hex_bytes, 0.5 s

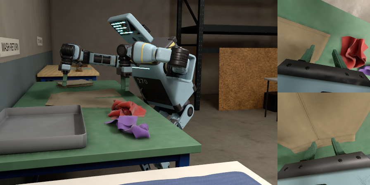R -459 230 1675, -14 99 -2, 19 1 -98, 50. L -77 231 1514, -1 100 0, 36 0 -93, 59. Base. Camera 339, 0 17 99, 100 -1 0

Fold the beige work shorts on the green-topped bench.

742BB98F77FA6A584A8B385782A8BA80B8098E4877800800800
